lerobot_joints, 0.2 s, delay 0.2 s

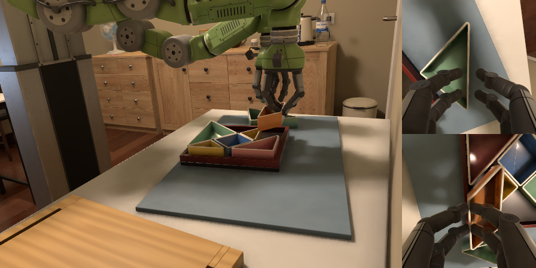R joints -25 57 25 11 142 115 -22, 639 66 106, -2 -1 -100, -99 -15 2, 0, tips 18 -6 145, 18 7 146, -18 8 146, -18 -5 146. L joints 5 7 51 58 111 158 -3, 555 235 87, 0 0 -100, 34 94 0, 18, tips 19 17 147, 18 -17 147, -18 -17 147, -18 17 147. Torso joints 633. Base. Camera 858 -658 318, -50 80 -33, 86 50 -9
{"right_j1.pos": -25.3, "right_j2.pos": 57.3, "right_j3.pos": 24.9, "right_j4.pos": 10.6, "right_j5.pos": 142.0, "right_j6.pos": 114.9, "right_j7.pos": -21.6, "right_grip.pos": 0, "right_thumb_x.pos": 18.4, "right_thumb_y.pos": -5.9, "right_thumb_z.pos": 145.2, "right_index_x.pos": 18.4, "right_index_y.pos": 6.6, "right_index_z.pos": 145.7, "right_middle_x.pos": -18.4, "right_middle_y.pos": 7.9, "right_middle_z.pos": 145.5, "right_ring_x.pos": -18.4, "right_ring_y.pos": -4.8, "right_ring_z.pos": 145.7, "left_j1.pos": 4.5, "left_j2.pos": 7.4, "left_j3.pos": 50.9, "left_j4.pos": 58.5, "left_j5.pos": 111.4, "left_j6.pos": 158.0, "left_j7.pos": -3.0, "left_grip.pos": 14, "left_thumb_x.pos": 18.5, "left_thumb_y.pos": 16.8, "left_thumb_z.pos": 146.8, "left_index_x.pos": 18.4, "left_index_y.pos": -16.8, "left_index_z.pos": 146.6, "left_middle_x.pos": -18.4, "left_middle_y.pos": -17.1, "left_middle_z.pos": 146.6, "left_ring_x.pos": -18.4, "left_ring_y.pos": 16.9, "left_ring_z.pos": 146.7, "t1.pos": 633.1, "forward.pos": 0.0, "left.pos": 0.0, "turn_left.pos": 0.0}

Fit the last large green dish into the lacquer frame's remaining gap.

{"right_j1.pos": -25.3, "right_j2.pos": 55.6, "right_j3.pos": 21.2, "right_j4.pos": 16.0, "right_j5.pos": 141.9, "right_j6.pos": 115.0, "right_j7.pos": -21.6, "right_grip.pos": 0, "right_thumb_x.pos": 18.4, "right_thumb_y.pos": 24.2, "right_thumb_z.pos": 124.1, "right_index_x.pos": 18.4, "right_index_y.pos": -37.7, "right_index_z.pos": 109.3, "right_middle_x.pos": -18.4, "right_middle_y.pos": -35.3, "right_middle_z.pos": 110.2, "right_ring_x.pos": -18.4, "right_ring_y.pos": 38.2, "right_ring_z.pos": 110.7, "left_j1.pos": 4.1, "left_j2.pos": 6.3, "left_j3.pos": 48.7, "left_j4.pos": 57.6, "left_j5.pos": 119.5, "left_j6.pos": 148.0, "left_j7.pos": 6.2, "left_grip.pos": 6, "left_thumb_x.pos": 18.5, "left_thumb_y.pos": 11.8, "left_thumb_z.pos": 146.8, "left_index_x.pos": 18.4, "left_index_y.pos": -11.8, "left_index_z.pos": 146.6, "left_middle_x.pos": -18.4, "left_middle_y.pos": -12.1, "left_middle_z.pos": 146.6, "left_ring_x.pos": -18.4, "left_ring_y.pos": 11.9, "left_ring_z.pos": 146.7, "t1.pos": 633.2, "forward.pos": 0.0, "left.pos": 0.0, "turn_left.pos": 0.0}
